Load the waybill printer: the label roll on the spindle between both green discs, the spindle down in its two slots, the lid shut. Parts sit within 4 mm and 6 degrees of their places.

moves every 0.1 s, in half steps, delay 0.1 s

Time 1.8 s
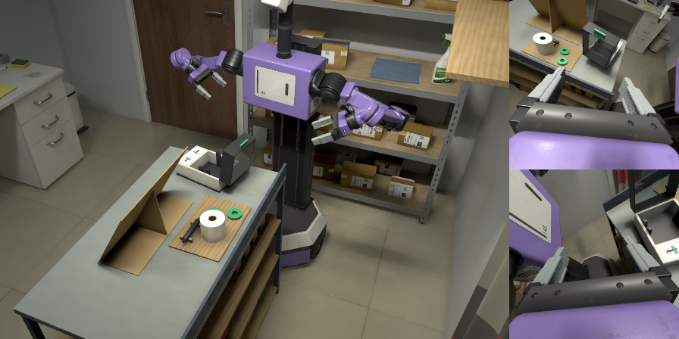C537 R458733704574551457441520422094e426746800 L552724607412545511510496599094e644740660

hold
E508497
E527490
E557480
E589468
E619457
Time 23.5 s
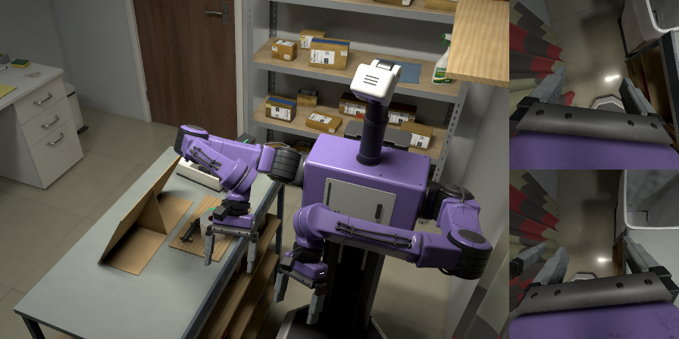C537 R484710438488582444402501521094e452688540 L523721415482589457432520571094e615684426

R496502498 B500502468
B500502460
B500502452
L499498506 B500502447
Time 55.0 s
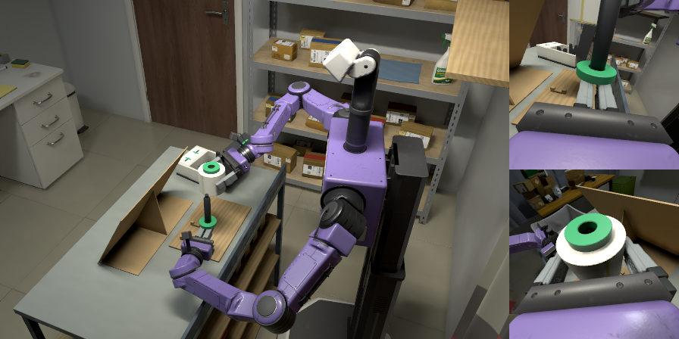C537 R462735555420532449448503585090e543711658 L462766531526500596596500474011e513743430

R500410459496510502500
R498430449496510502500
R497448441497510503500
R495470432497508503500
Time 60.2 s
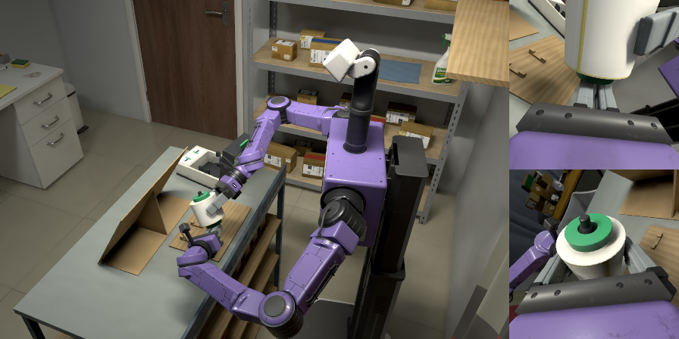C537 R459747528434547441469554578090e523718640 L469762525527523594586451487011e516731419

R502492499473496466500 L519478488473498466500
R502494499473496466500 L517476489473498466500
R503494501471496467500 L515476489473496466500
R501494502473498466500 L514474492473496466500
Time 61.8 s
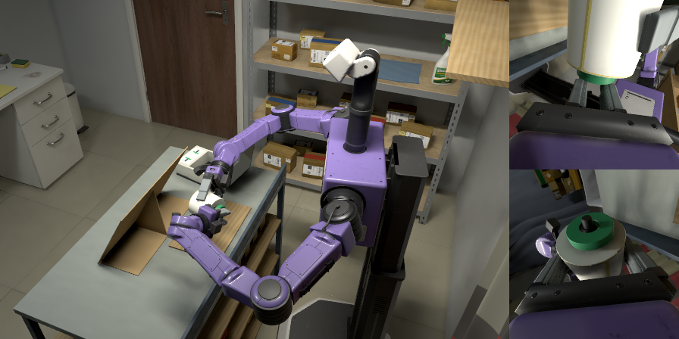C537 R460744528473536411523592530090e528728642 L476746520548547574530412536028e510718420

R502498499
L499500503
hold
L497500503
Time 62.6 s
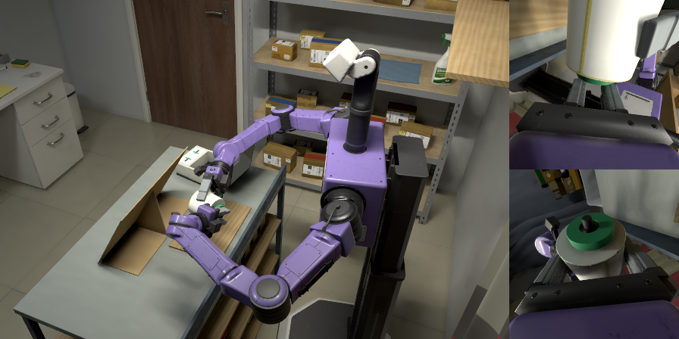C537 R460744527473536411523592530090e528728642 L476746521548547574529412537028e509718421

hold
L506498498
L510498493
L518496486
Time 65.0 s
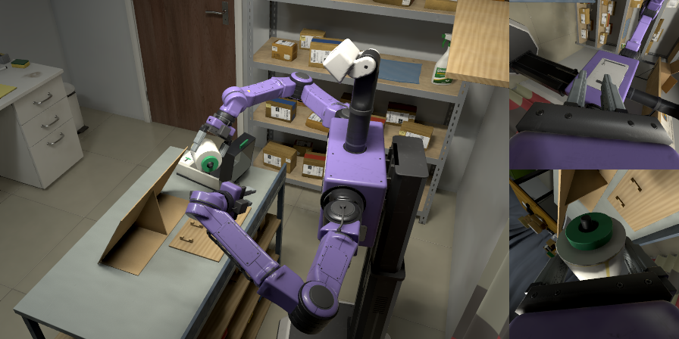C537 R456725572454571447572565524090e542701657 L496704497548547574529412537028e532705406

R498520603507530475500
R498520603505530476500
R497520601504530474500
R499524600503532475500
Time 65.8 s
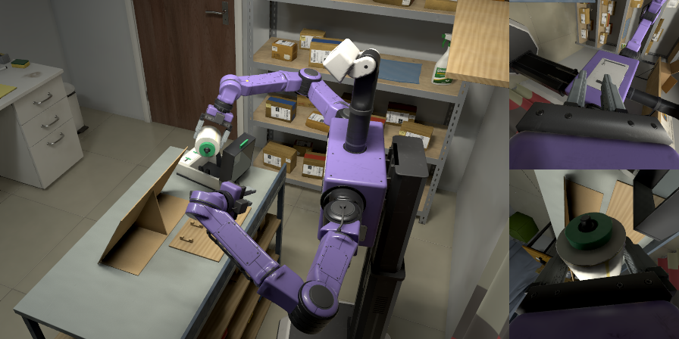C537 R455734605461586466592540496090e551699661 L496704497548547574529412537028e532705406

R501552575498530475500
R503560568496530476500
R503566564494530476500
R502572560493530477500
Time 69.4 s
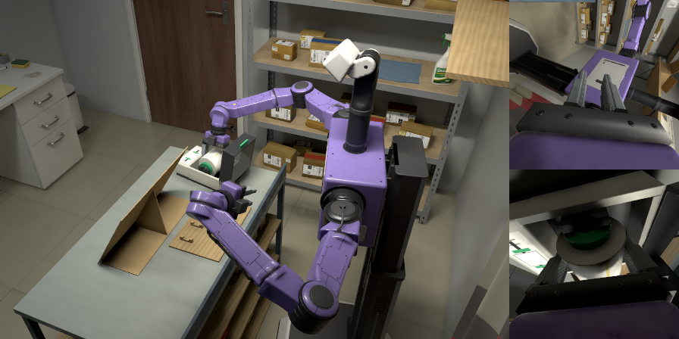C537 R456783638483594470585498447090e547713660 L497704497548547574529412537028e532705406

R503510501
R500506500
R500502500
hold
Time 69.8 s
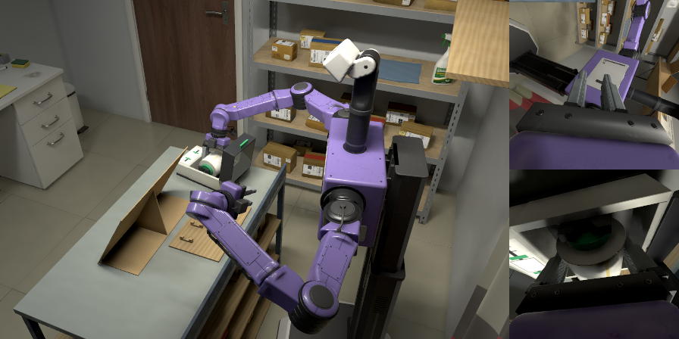C537 R456785638483594470585498447090e547714660 L497704497548547574529412537028e532705406

hold
hold
hold
hold
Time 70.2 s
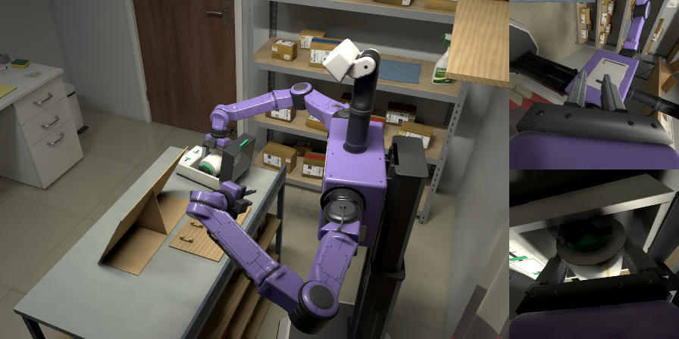C537 R455786638483594470585498447090e546714660 L497704497548547574529412537028e532705406

hold
hold
R502500499500500500510
hold
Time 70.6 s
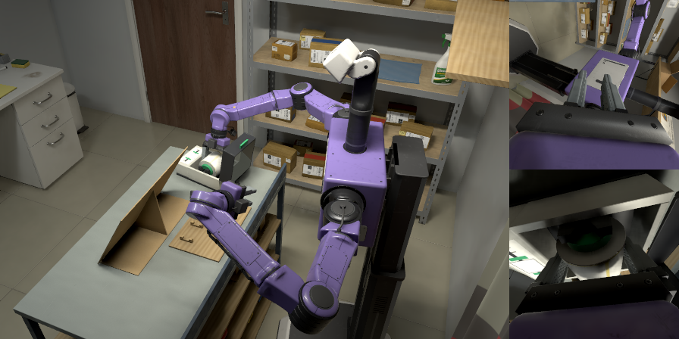C537 R456786638483594470585498447090e546714660 L497704497548547574529412537028e532705406

R502500499
R502496499
R500488500
R500470500
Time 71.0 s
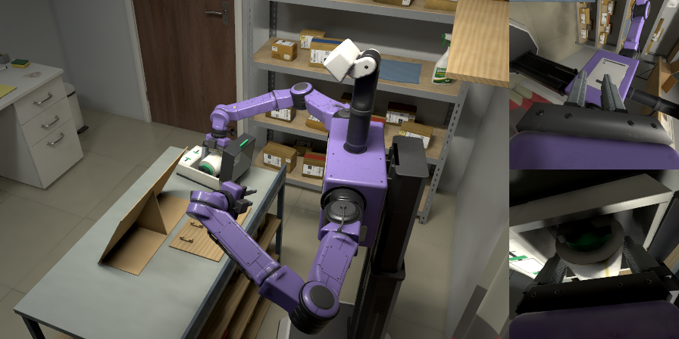C537 R456786638483594470585498447094e546714660 L497704497548547574529412537028e532705406

R500456500 L500500500
R502442499502496499500
R504436498504492500472
R507432497507484501500
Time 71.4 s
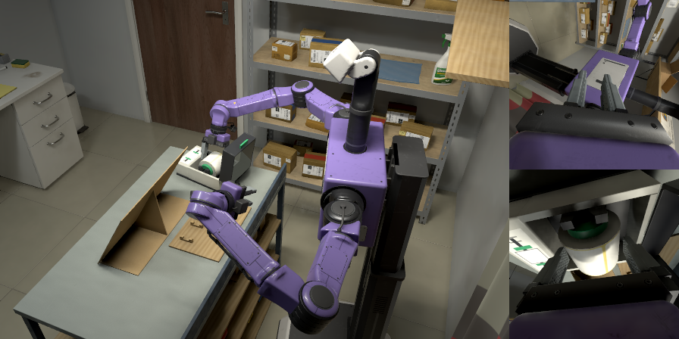C537 R456779638483594470585499447094e547711660 L497704497548547574529412537028e532705406

R510432493512476502500
R516432491517468504500
R519430490519462505500
R523430488521460504500
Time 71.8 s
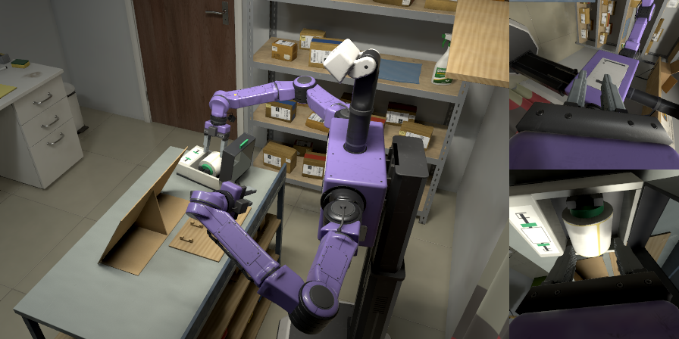C537 R457768637485595474591503458066e548707661 L497704497548547574529412537028e532705406

R523430488521458504500
R521430489521458504500
R521432489521456504500
R522432486521458504500
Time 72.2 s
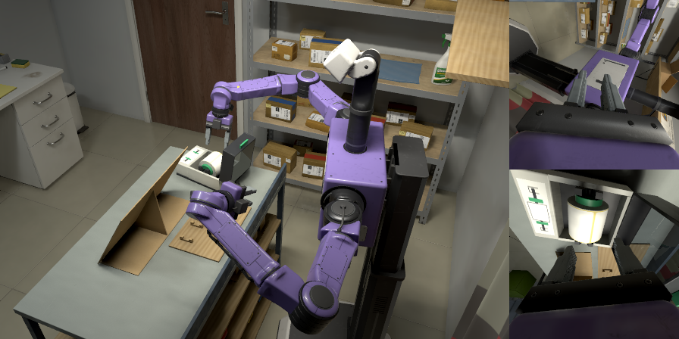C537 R461756635487598483598510481066e550701661 L497704497548547574529412537028e532705406

R524434485521458504500
R527438482521458504500
R533442480521458504500
R537446476522458506500e519484505
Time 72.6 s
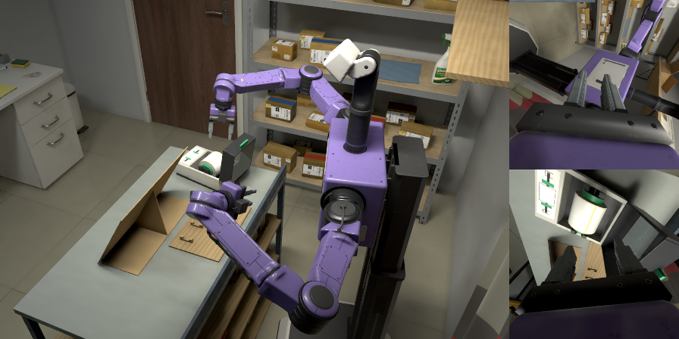C537 R465745633487599492599513507066e552696661 L497704497548547574529412537028e532705406

R541448474522458506500
R543450473521458504500
R542450471521458504500
R542450471521458504500
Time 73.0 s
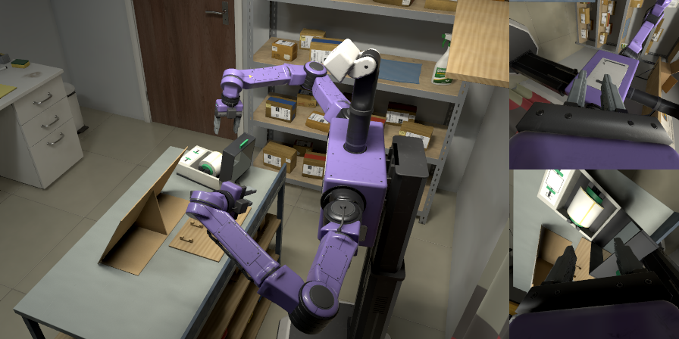C537 R472736629485599502593514533066e556693662 L497704497548547574529412537028e532705406

R542452471521458504500
R544460471521458504500
R542472471521458504500
R542496471521458504500
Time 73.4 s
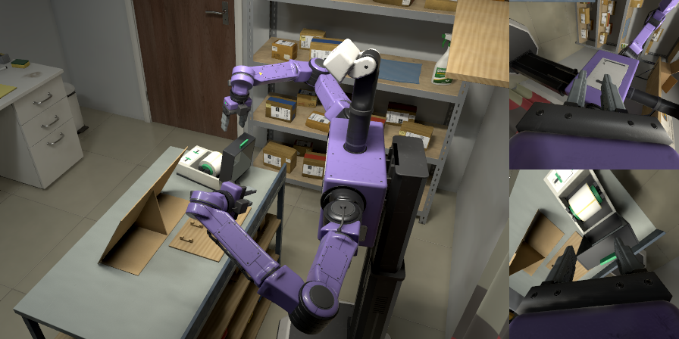C537 R479728624480598510582511557066e559689663 L497704497548547574529412537028e532705406

R542516471521458504500
R540532472519460503500
R537536474517464504500
R528532479514472503500
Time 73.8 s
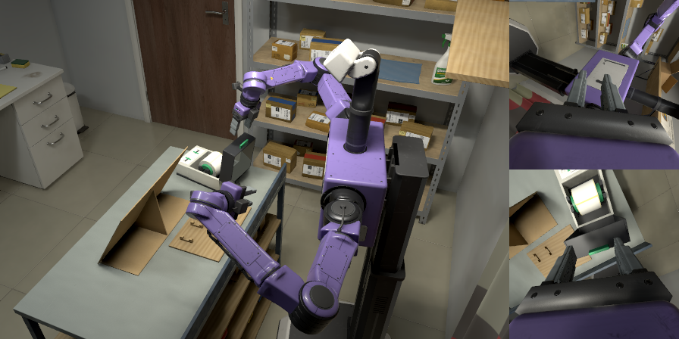C537 R486729619474595516565504576066e563689664 L497704497548547574529412537028e532705406

R520524485510480502500
R511514491505488502500
R505506496503494501500
hold
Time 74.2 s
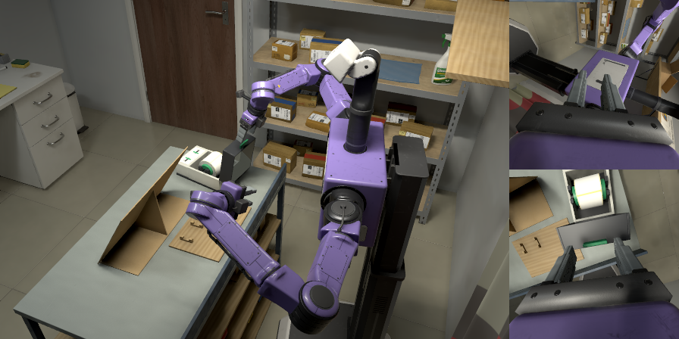C537 R490733616470594519554500584066e565691665 L497704497548547574529412537028e532705406

hold
R498506501
R497512503
R494524507
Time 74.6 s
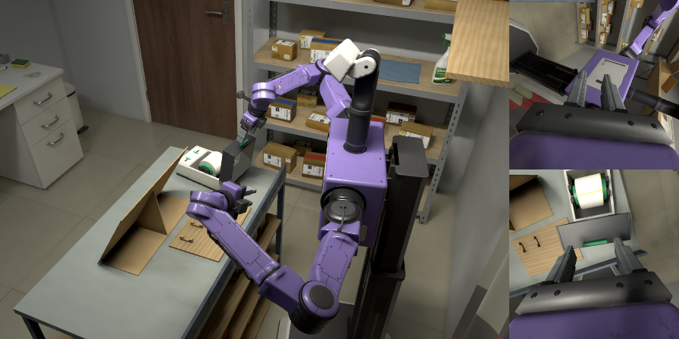C537 R490734616470593519553500585066e565691665 L497704497548547574529412537028e532705406

R492532508
R490534508
R490532507
R492524506
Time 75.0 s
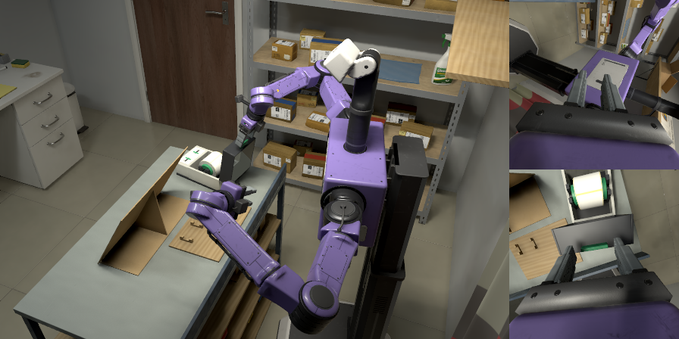C537 R489739617470593519553499585066e565693665 L497704497548547574529412537028e532705406

R495518504
hold
hold
hold
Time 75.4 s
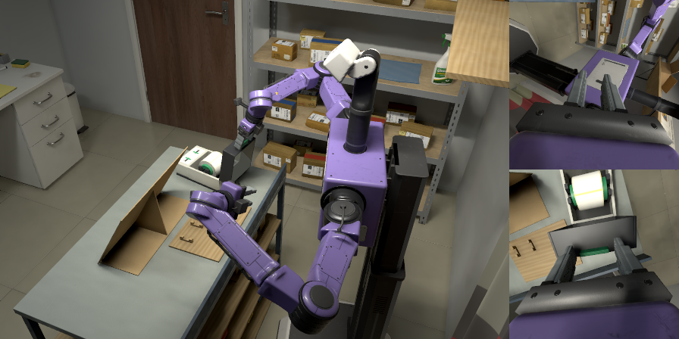C537 R488742618470593519553500585066e565694665 L497704497548547574529412537028e532705406

R500500500500500500481
hold
hold
hold
hold
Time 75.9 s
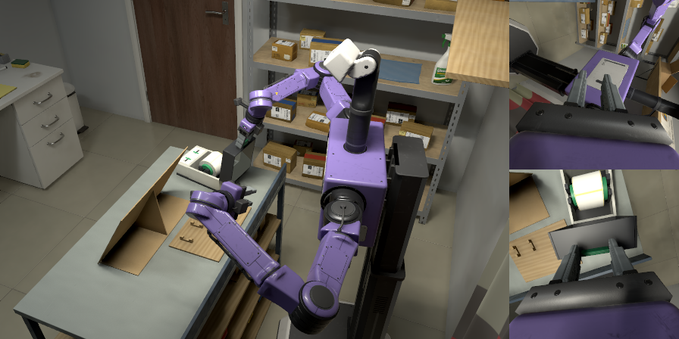C537 R488742618470593519553500585050e565694665 L497704497548547574529412537028e532705406

hold
hold
hold
R498502501
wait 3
R490498507
R479492513
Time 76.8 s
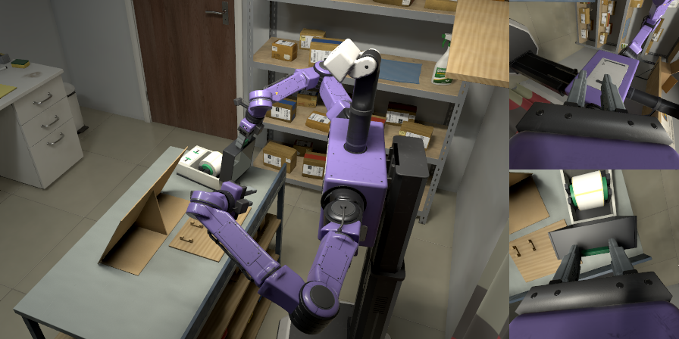C537 R488742618470593519553500585050e565694665 L497704497548547574529412537028e532705406

R459486526
R443484535
R429484543
R424488547
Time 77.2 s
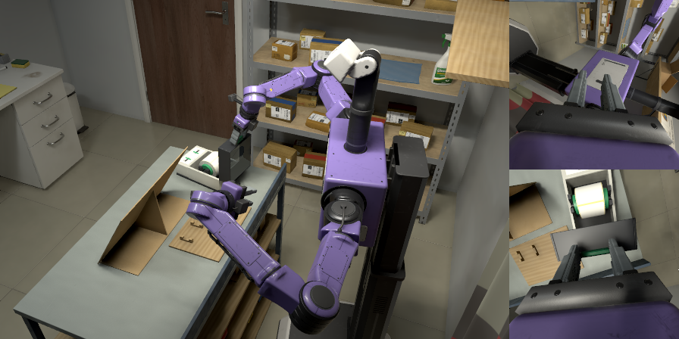C537 R481739622470594519553500585050e563693664 L497704497548547574529412537028e532705406

R421496549501500502500
R421504549
R423512548
R423518548
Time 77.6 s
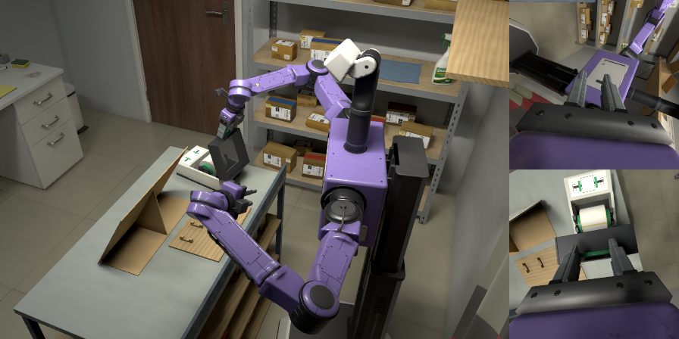C537 R468738630470594519553500585050e557691662 L497704497548547574529412537028e532705406

R424526547
R425534545
R429542543
R433548541e456524484
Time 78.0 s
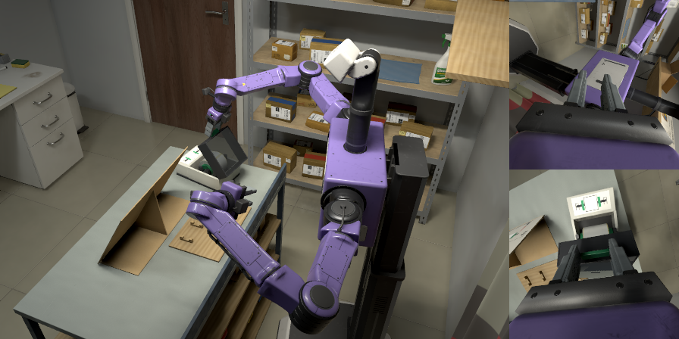C537 R455742638470594519553500585050e550691660 L497704497548547574529412537028e532705406

R436556538
R441560536
R446566531502500504500
R452568529
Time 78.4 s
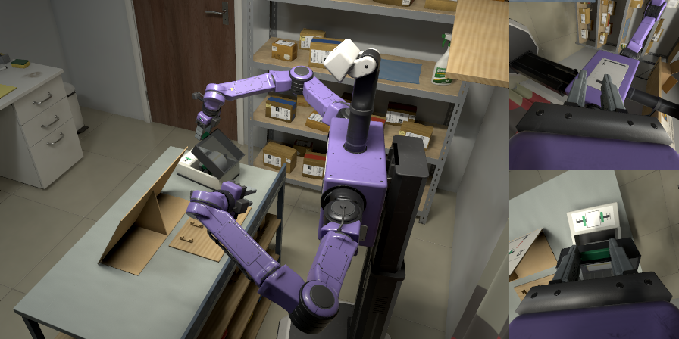C537 R445752645470593519553500585050e543695657 L497704497548547574529412537028e532705406

R460566523
R468560518
R475552513
R481546510
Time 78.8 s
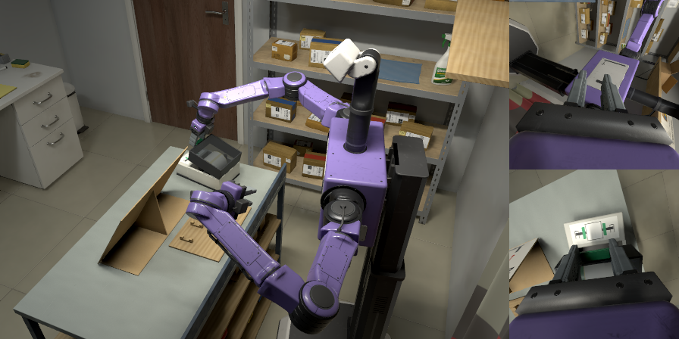C537 R438763649469593519553500585050e537700654 L497704497548547574529412537028e532705406

R484542509
R486538508
R489532505
R493522503
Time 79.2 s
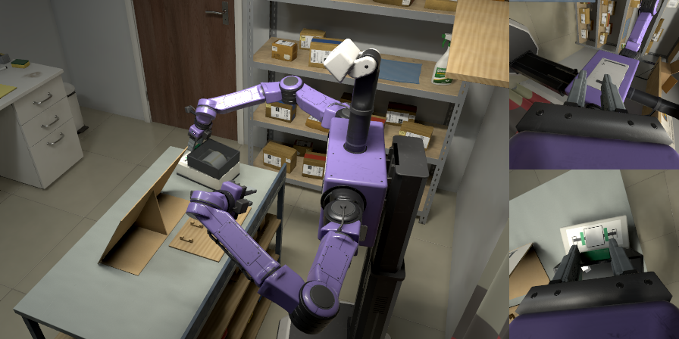C537 R435770650469593519553500585050e534703652 L497704497548547574529412537028e532705406

R494512502
hold
hold
hold
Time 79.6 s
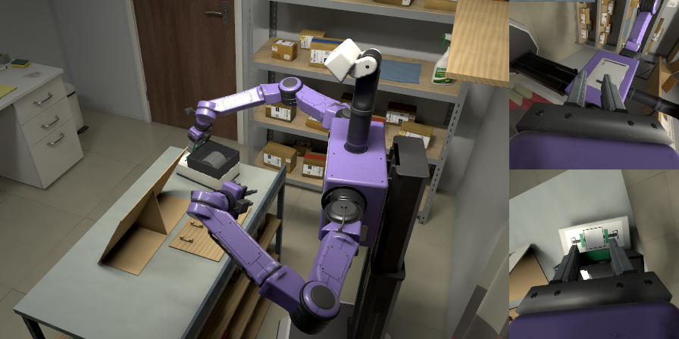C537 R435771650469593519553500585050e534704651 L497704497548547574529412537028e532705406

R496506502500500500520
hold
hold
hold
R502496499
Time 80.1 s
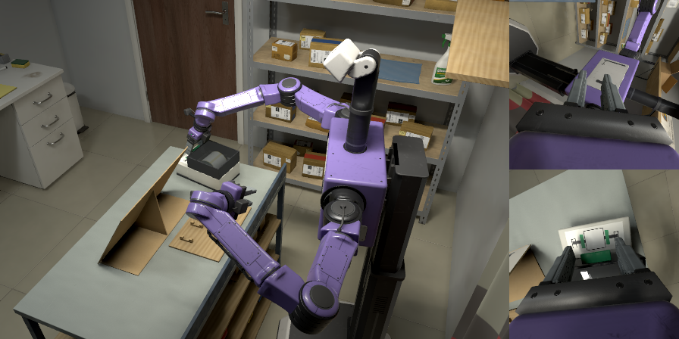C537 R434772651469593519553500585070e533705651 L496704497548547574529412537028e532705406

R506488498
R508478494
R517460489
R528440484
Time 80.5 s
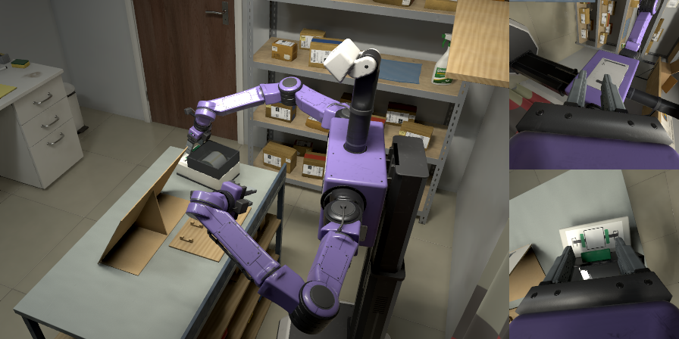C537 R435771650468593519553500585070e534704652 L497704497548547574529412537028e532705406

R539420475
R548408471
R553404467
R551408467
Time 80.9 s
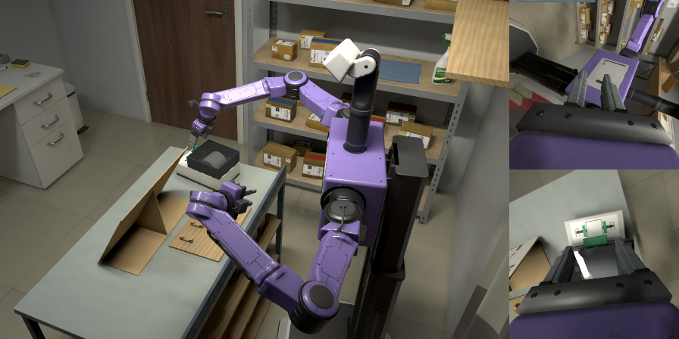C537 R440759647468593520553500585070e539698655 L497704497548547574529412537028e532705406

R543426473
R531446480
R519470490
hold
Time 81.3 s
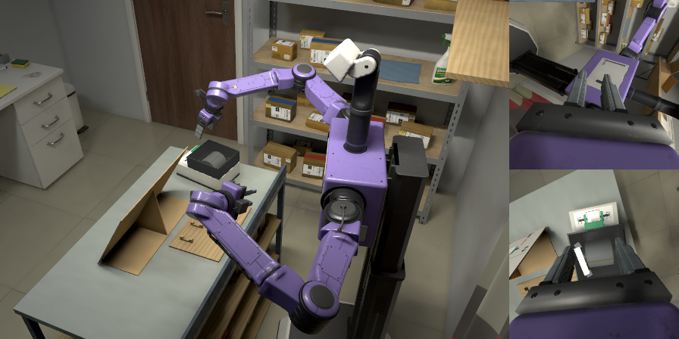C537 R448745642468593520553500585070e545693658 L497704497548547574529412537028e532705406

hold
R500500500
hold
hold
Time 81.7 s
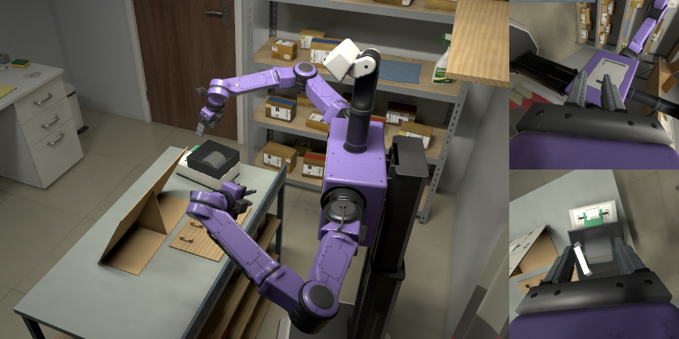C537 R449744642468593519553500585070e546692658 L497704497548547574529412537028e532705406

hold
hold
hold
hold
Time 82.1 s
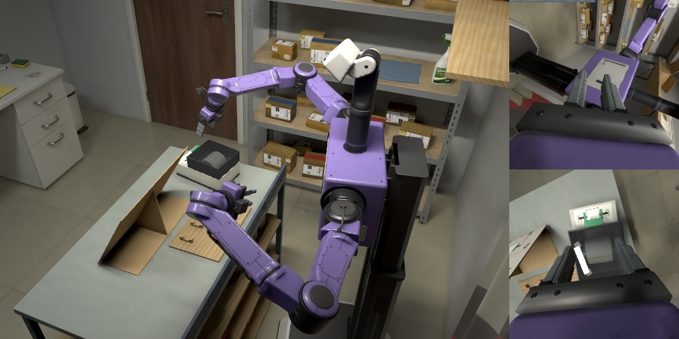C537 R449744641469593519553500585070e546692658 L497704497548547574529412537028e532705406

hold
hold
hold
hold
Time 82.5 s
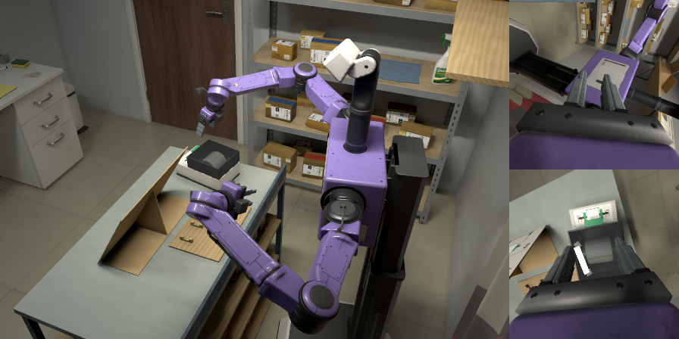C537 R449744641469593519553500585070e546692658 L497704497548547574529412537028e532705406

done
